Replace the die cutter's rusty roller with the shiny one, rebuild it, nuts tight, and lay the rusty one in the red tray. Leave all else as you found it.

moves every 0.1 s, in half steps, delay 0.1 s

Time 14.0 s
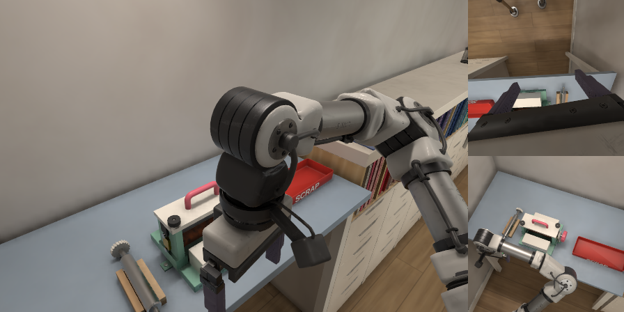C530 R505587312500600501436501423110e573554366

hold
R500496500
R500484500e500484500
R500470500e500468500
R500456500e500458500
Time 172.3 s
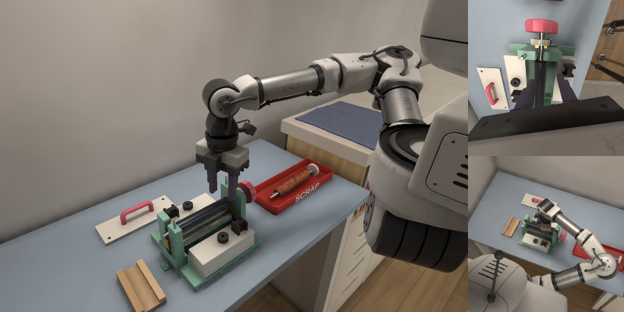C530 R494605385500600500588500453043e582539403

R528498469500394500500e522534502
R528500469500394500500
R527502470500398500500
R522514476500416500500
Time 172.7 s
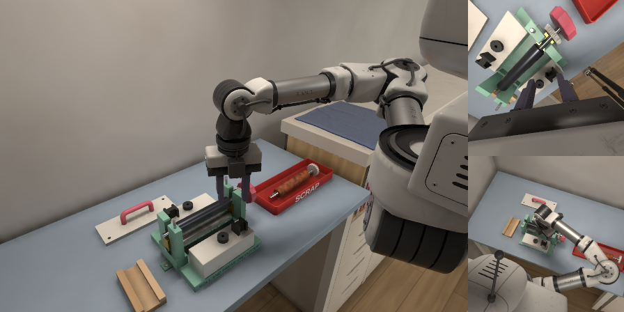C530 R500604379500600500596500528043e587545403

R517528483500436500500
R510542488500462500500
R505548494500482500500
R501534498
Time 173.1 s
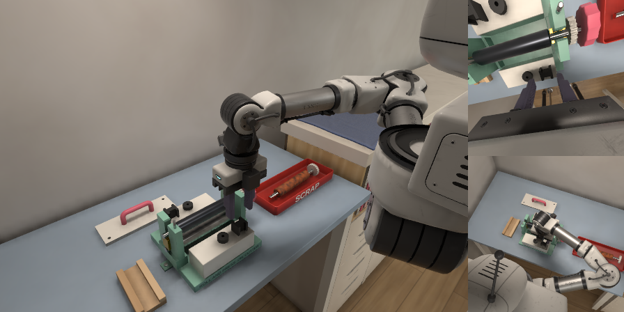C530 R503611376500600500577500564043e589551404

R500514500
hold
hold
hold
R499512502
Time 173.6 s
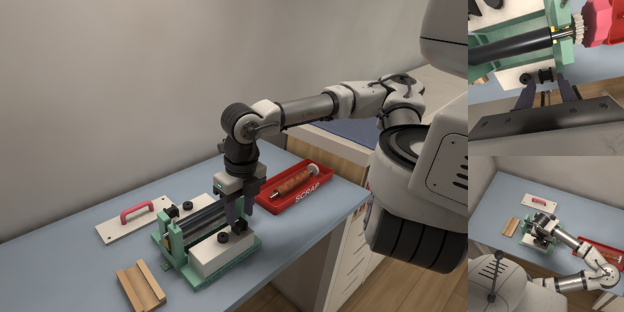C530 R504614376500600500576500565043e589553404

R499522502500502500500
R499524502
R499518502
R500510500
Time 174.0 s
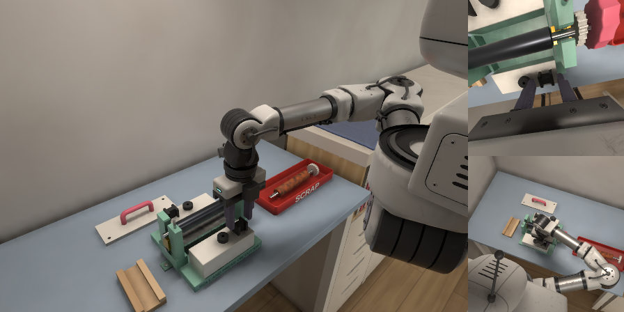C530 R503618376500600500577500564043e589555404

hold
R500500500
R500500500500502500460e502508501
R500500500500502500460
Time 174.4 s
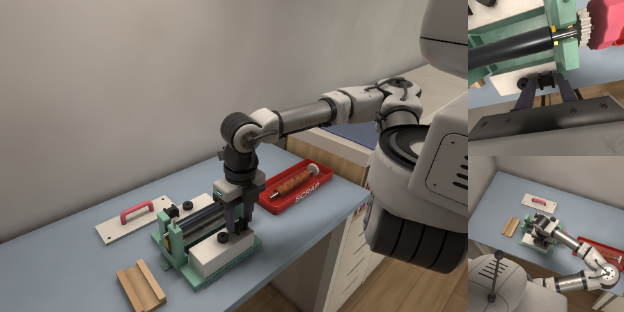C530 R503619376500600500577500564043e589556404

R500500500500500500460
R500500500500500500462
hold
hold
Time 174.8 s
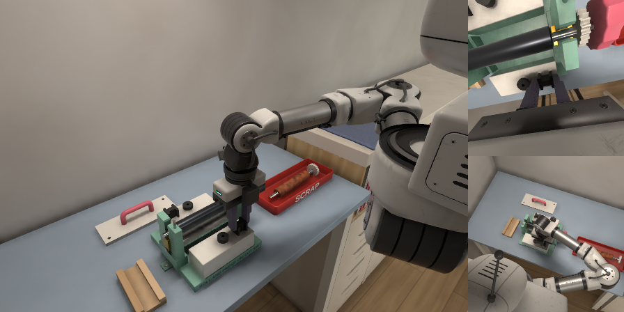C530 R503619376500600500577500563028e589557405

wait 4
R500476500
R499450504
R497426516
R495414532
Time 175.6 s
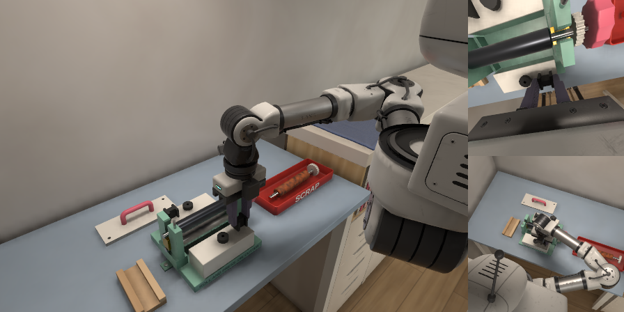C530 R503614376500600500577500563028e589554404

R490418556500498500500
R485434576
R487464574501498498500
R489494561501498498500
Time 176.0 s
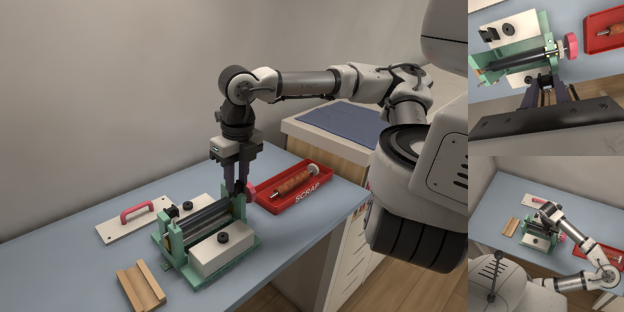C530 R501597387500600500577500564028e590547402

R493524538
R496538517
R499530504e502522504
R500514500
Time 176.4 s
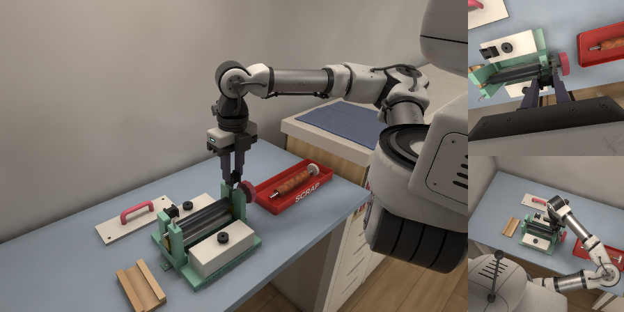C530 R500600396501600500576499565028e589549403

R500504500
hold
hold
R500508500
R499516502
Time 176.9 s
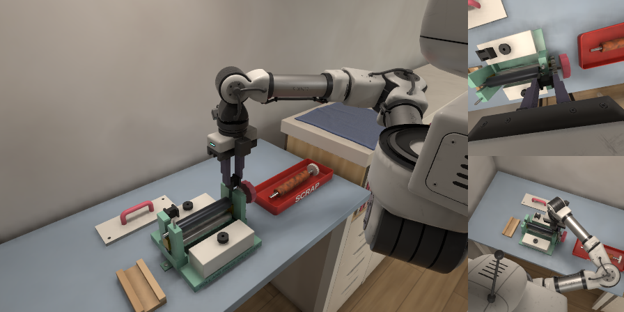C530 R500602396501600500576499565028e589551404

R499520502
R500522500
R500530500
R500534500
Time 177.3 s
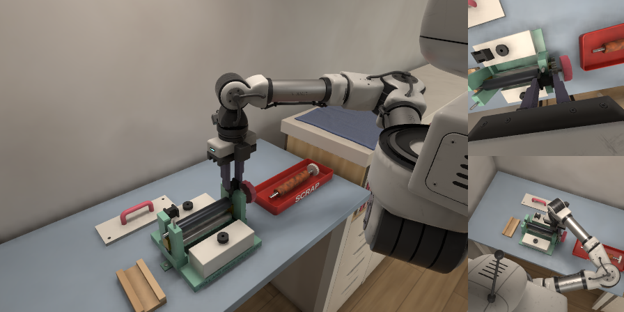C530 R500606396501600500576499565028e589553404

R500526500
R500514500
R500508500
hold
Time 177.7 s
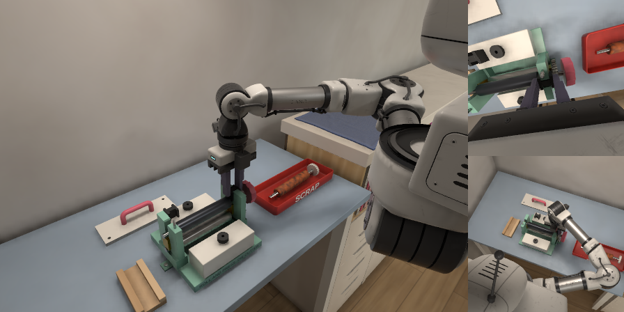C530 R500610396500600500576499565028e589555404

hold
R500508500500500500514
hold
hold
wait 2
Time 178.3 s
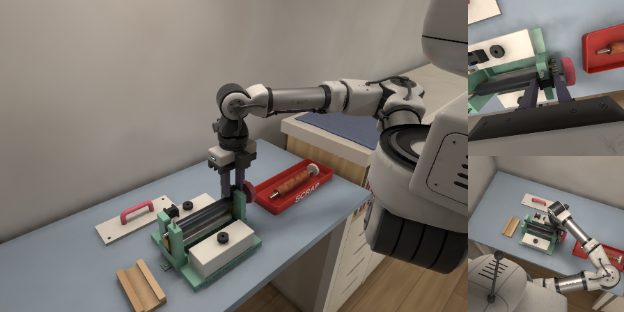C530 R500611396500600500576500565039e589555404

hold
hold
hold
R500478500
R497452500
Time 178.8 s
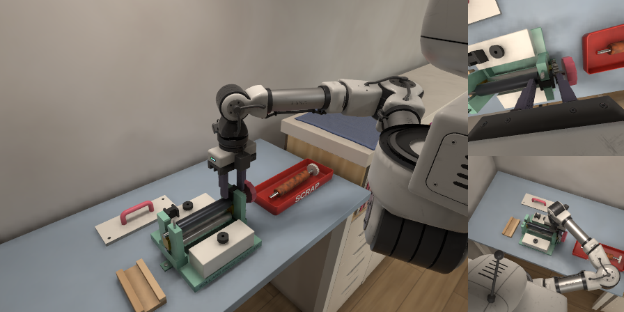C530 R500611396500600500576499565042e589555404

R481434498
R462436493
R434464486
R412498478
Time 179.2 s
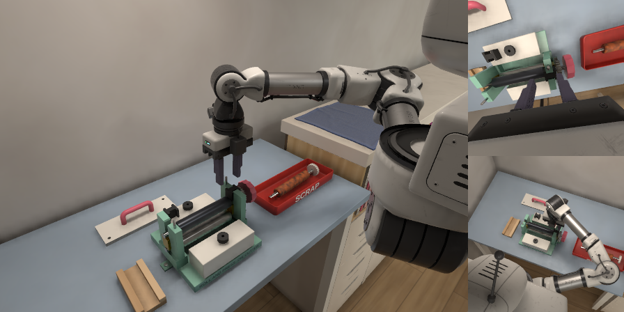C530 R496599395500600500576500565042e585549405

R398528474
R395544474
R401548476e396526511
R413546481
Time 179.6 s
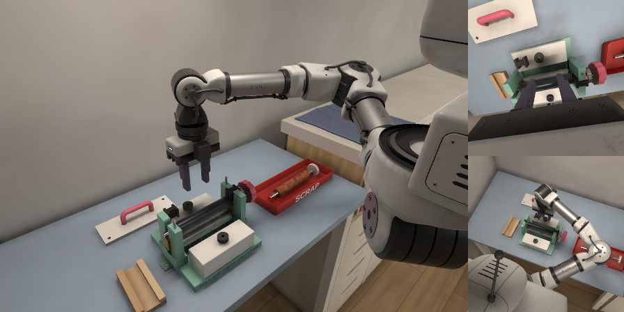C530 R475603390501600500576499565042e563548409

R442546486
R469544493
R488530498
R497514500
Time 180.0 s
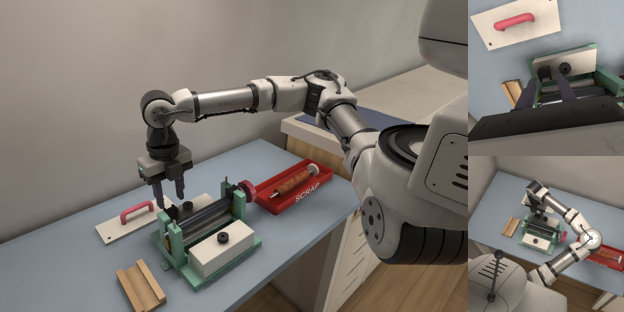C530 R462612387501600500576500565042e549553409

hold
hold
hold
R501512498
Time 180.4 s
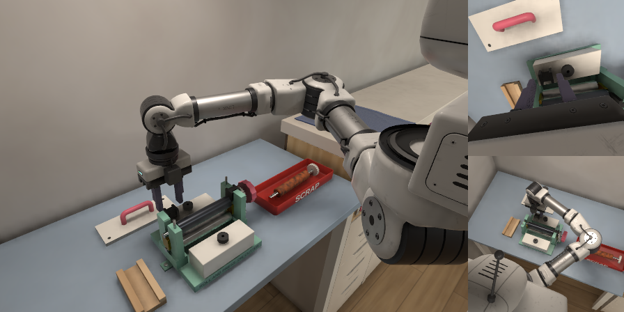C530 R461614387500600500576500565042e549554409

R501522498
R501524498
R500518500
R500510500
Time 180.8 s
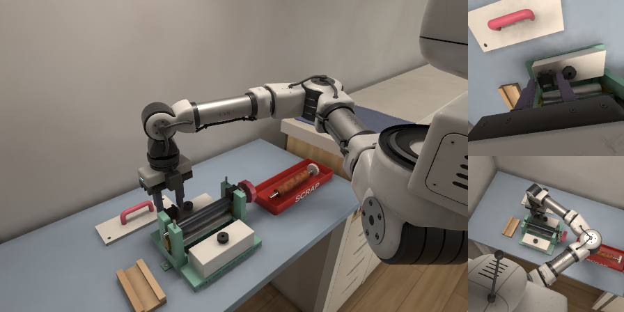C530 R462618387500600500576500565042e549556410

hold
hold
R500500500500500500460
R500500500500500500460
R500500500500500500460
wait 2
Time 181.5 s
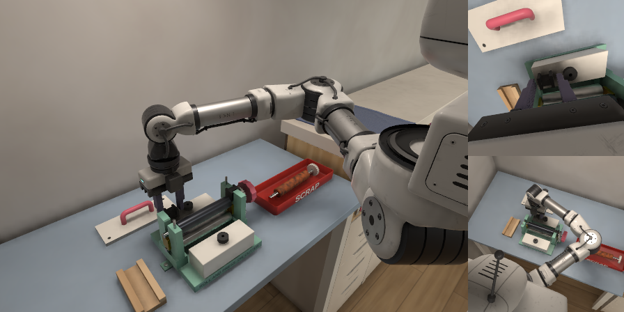C530 R462619387500600500576500565035e549556410

R500500500500500500471
hold
hold
R502474501
R500446500
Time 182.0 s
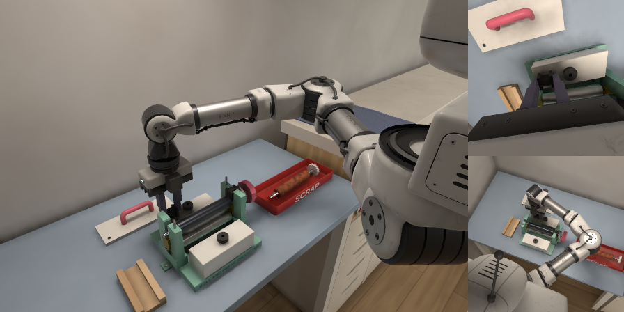C530 R462619387500600500576500565028e549556410

R501426496
R501424486
R507438459
R511456429
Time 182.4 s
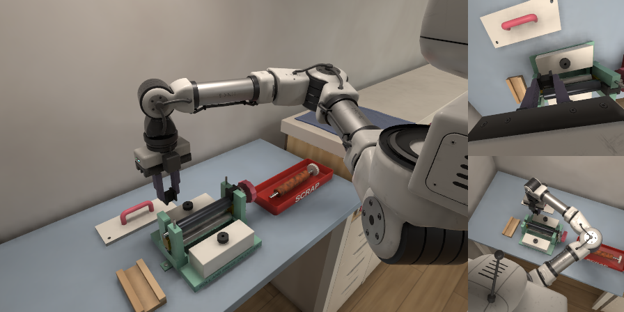C530 R462603385500600500576500564028e549549409

R514470419
R513482423
R509504448498500499500
R504522473
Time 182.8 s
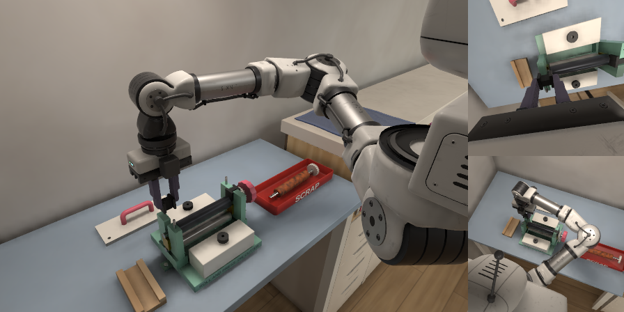C530 R465598369500600501576500565028e547544407

R502522491
hold
R500502500
R500502500
hold
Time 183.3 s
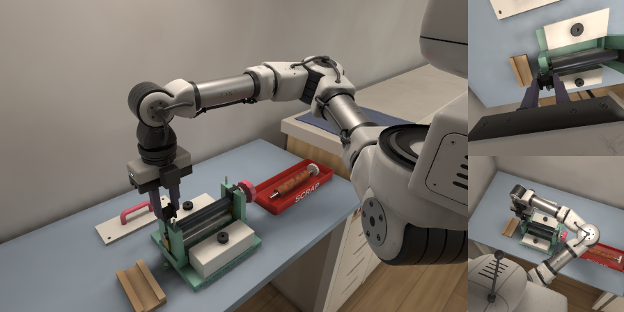C530 R465601367500600500576500565028e546545407

hold
hold
R500506500
R500516500
R501522498e499518504
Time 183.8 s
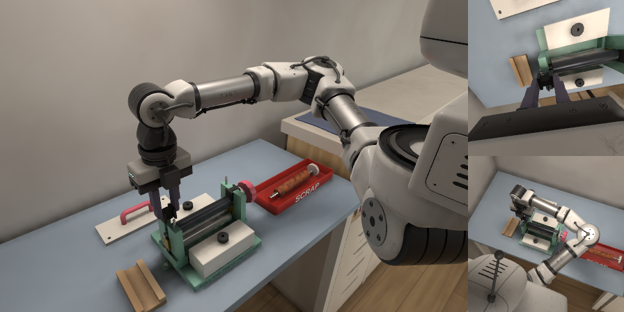C530 R465602367500600500576500565028e546545407

R500522500
R500528500
R500534500
R500526500
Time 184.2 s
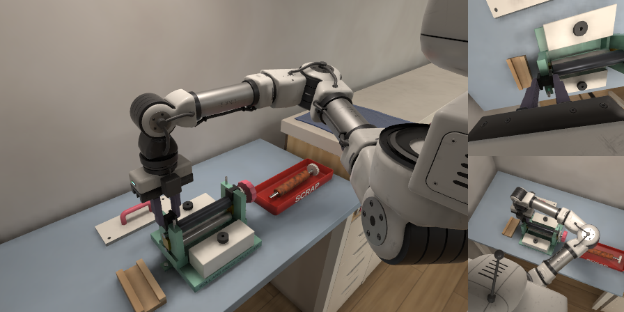C530 R465607367500600500576500565028e545549408

R500514500
hold
hold
R500504500500500500514
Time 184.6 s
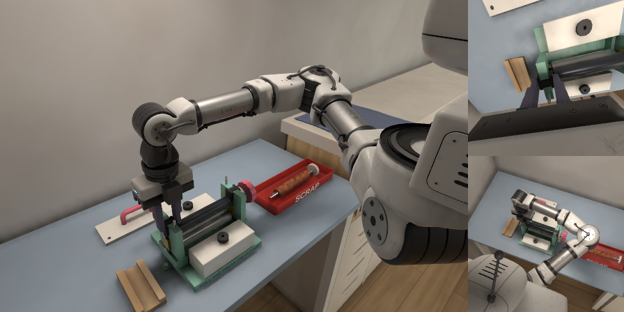C530 R465611367500600500576500565028e545550408

hold
hold
R500502500
hold
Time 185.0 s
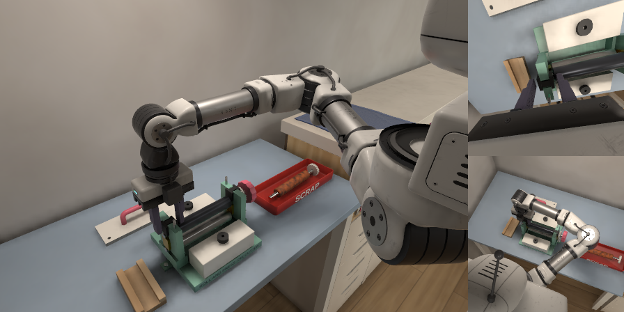C530 R465611367500600500576500565042e545550408

hold
R499480502500498500500
R497460503500496500494
R491450511500486500500
R482458522500474500500
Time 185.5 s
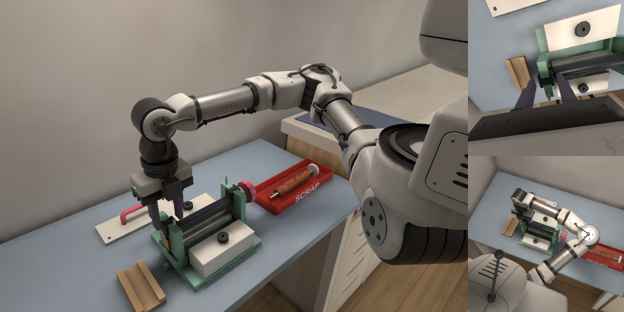C530 R465607367500600500575500566042e545548408

R468482536500456500500
R455508549500438500500
R445526561500420500500
R438536571502408501500
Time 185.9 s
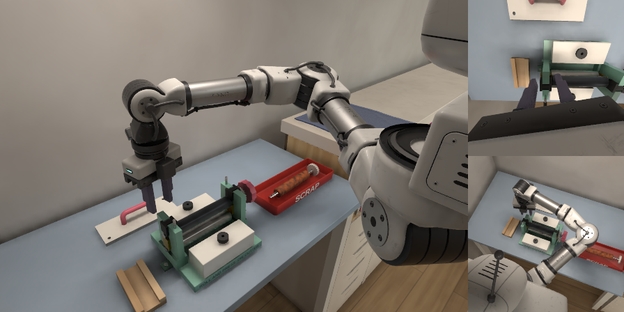C530 R459603374500600500552500586036e542549408

R434540575502404501500
R434540575502404501500
R441536570502410501500
R446532564502420501500
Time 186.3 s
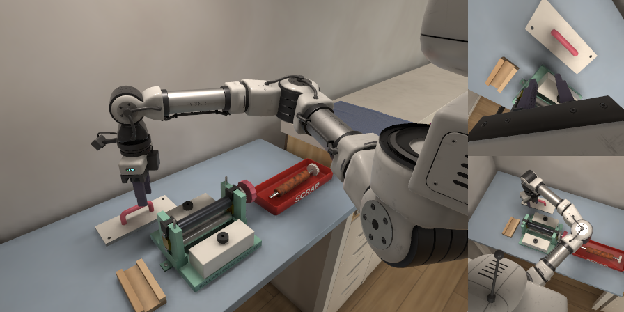C530 R445610390501600499486501599036e534556407

R456528552502434501500
R466528539502450501500
R480532522502470501500
R490534512502484501500
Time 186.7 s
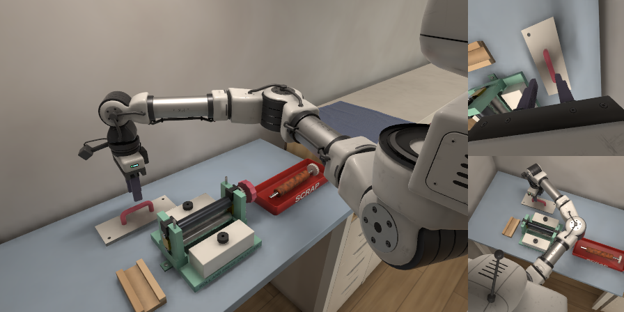C530 R436617401501600500441501580036e526561405

R496524505
hold
R501502498
R500502500
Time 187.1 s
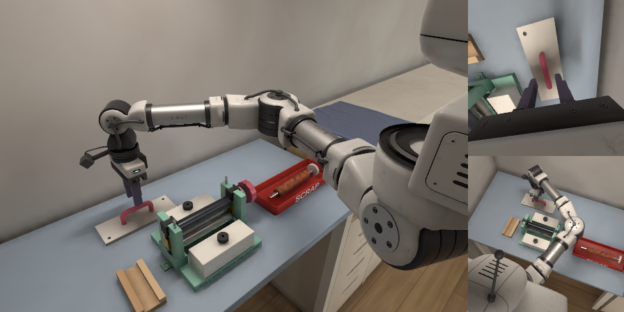C530 R435622402500600500435500576036e525563404

hold
hold
hold
R500512500
R500524500
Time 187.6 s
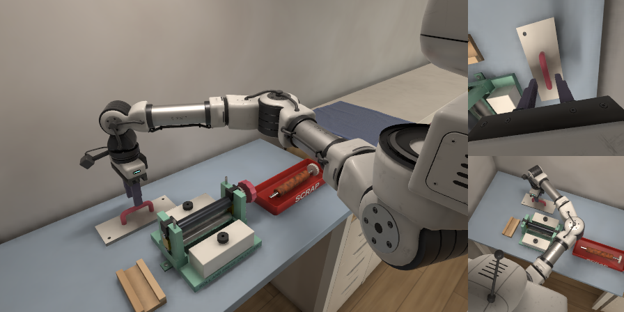C530 R435622402500600500435500576036e525563404

R500536500
R500538500
R501532498
R500522497e503520500
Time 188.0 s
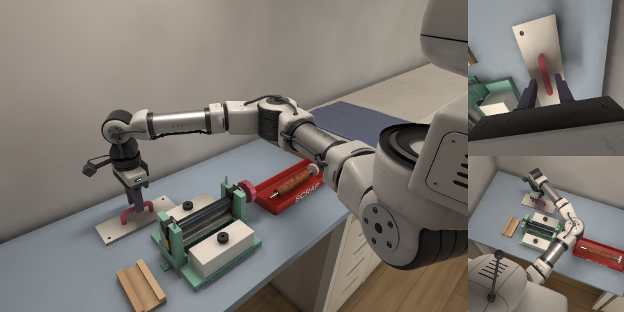C530 R435628402500600500435500576036e525566404

R500512500
hold
R500500500
R500500500500500500464
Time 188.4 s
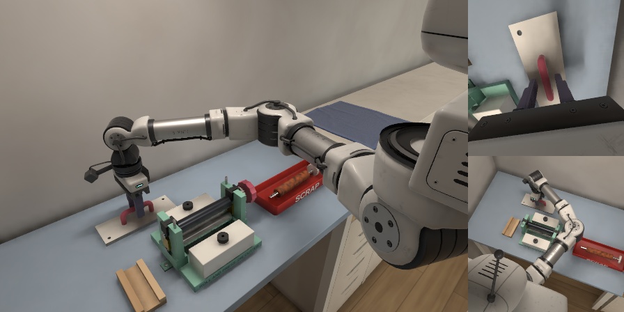C530 R435632402500600500435500576036e525569404

hold
R500500500
hold
hold
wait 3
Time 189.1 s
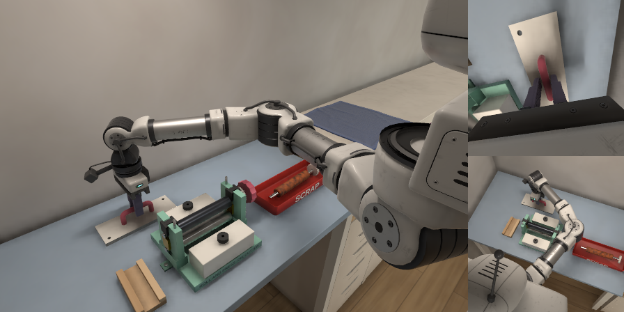C530 R435632402500600500435500576014e525569404

hold
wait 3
R500476500
R501450498
R511424496
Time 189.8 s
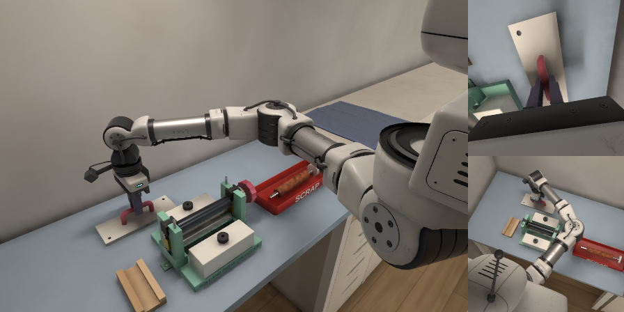C530 R435630402500600500435500576013e525568404

R525410492
R542408483
R560414474
R579426466
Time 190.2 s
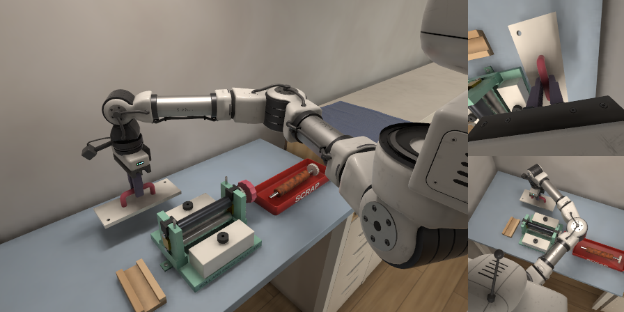C530 R440613400500600500435500576013e530559406

R591438460
R598444458
R598446458
R595448459
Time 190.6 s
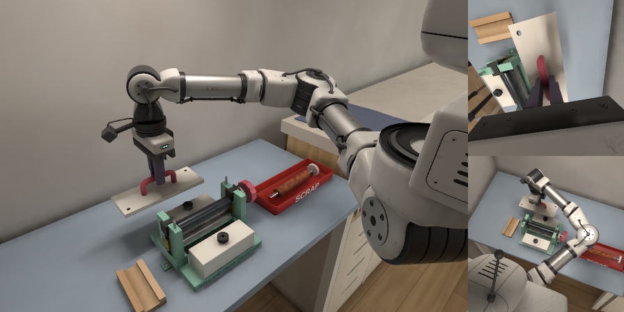C530 R458599392500600501435499576013e546552409

R592450459500502497500
R580462464e570460490
R563478473e560460487
R539506483e539486493
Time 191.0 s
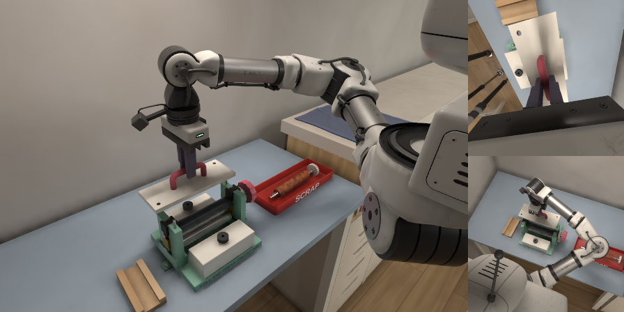C530 R477589384501600502436499576013e562545408

R520526491e520508501
R508526496e507514503
R503514500e502506501
hold
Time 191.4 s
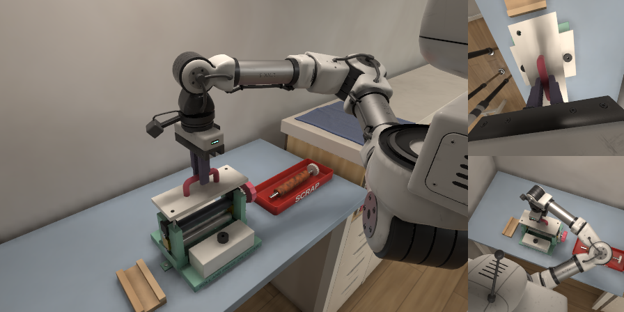C530 R482592381501600501436500577013e568544407

R500500500
hold
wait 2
R500510500
R498522499500498500500
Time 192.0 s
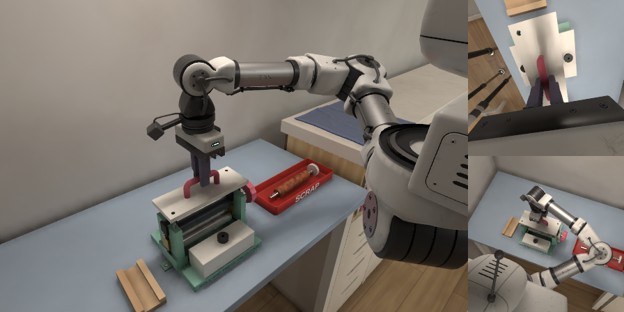C530 R483593381501600501436500577013e568544407

R498528499
R500526500
R500516500
R500508500
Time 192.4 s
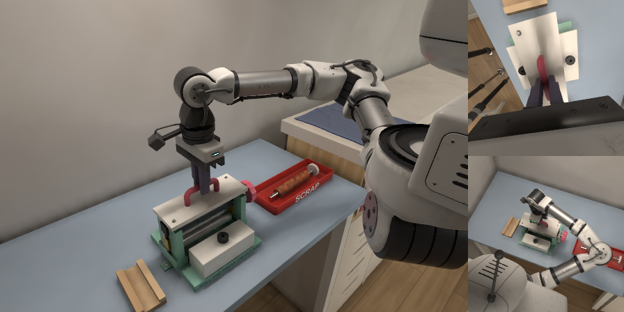C530 R482599381501600501435500576013e567547408

hold
hold
hold
R500506500
R500512500
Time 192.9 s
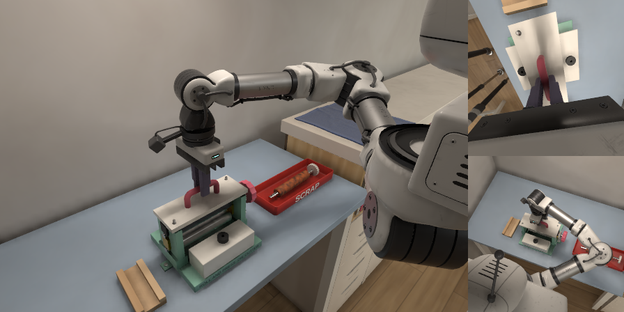C530 R482600381501600501435500576013e567547408

R501510498
hold
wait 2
R500506500498500499523
hold
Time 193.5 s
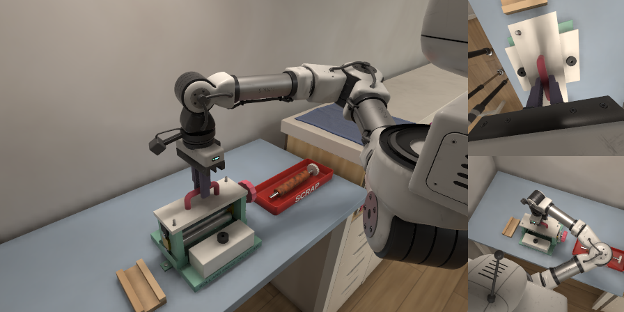C530 R482601381501600501435500576013e568548408

hold
R500506500500500500500
hold
hold
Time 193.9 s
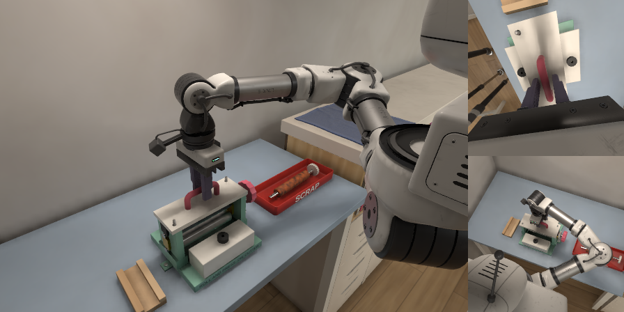C530 R482601381501600501435500576033e567548408

hold
hold
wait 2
R500478500
R499456502500504500506
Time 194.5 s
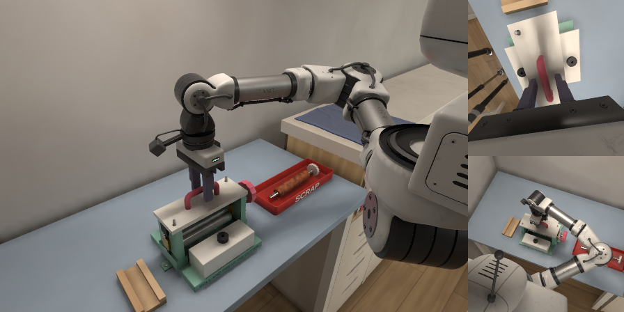C530 R482601381501600501435500576036e567548408

R496440505500516500500
R493440512500532500500
R486460517500554500500
R481488523500574500500
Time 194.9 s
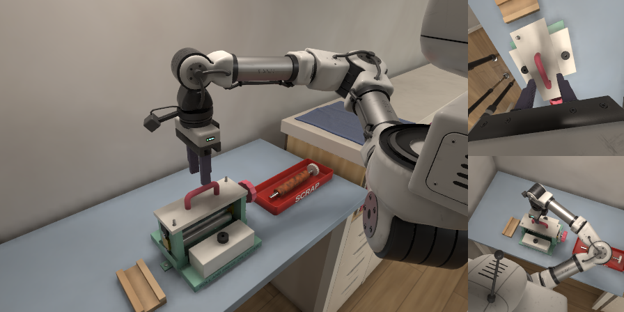C530 R481589383501600501449500586042e567542407

R476510527500588500500
R473522530500596500500
R475526531500600500500
R475530531502598501500
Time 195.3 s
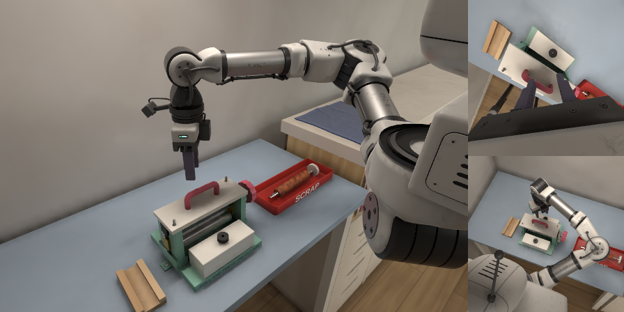C530 R476591388501600500512500599042e565536405

R477544528502590501500
R481560523499580502500
R486576517499558502500
R491584508500534500500
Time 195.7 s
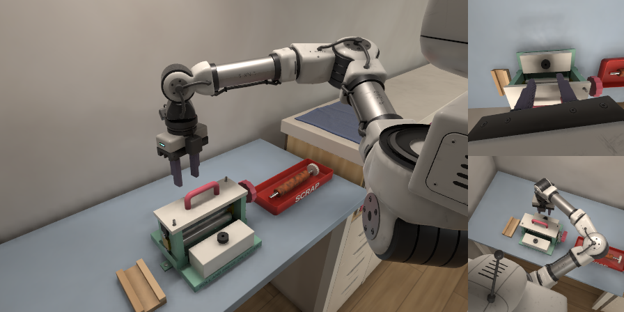C530 R472602394500600499569500573042e561535405

R496574502502516501500
R499556502502506501500
R500530500
R500512500
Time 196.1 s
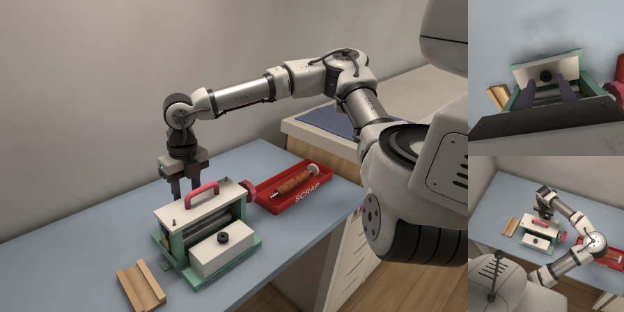C530 R471616395500600500576500565042e559541407

hold
hold
R500500500
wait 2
R500512500500508500500
R501524498500516500500
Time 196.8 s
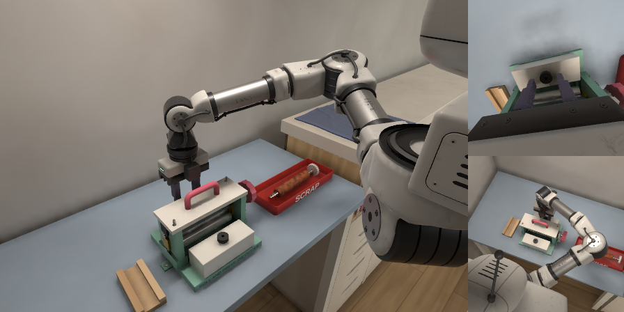C530 R471617395500600500576500565042e559542407

R500526497500516500500
R498520499500512500500
R500512500500508500500
hold
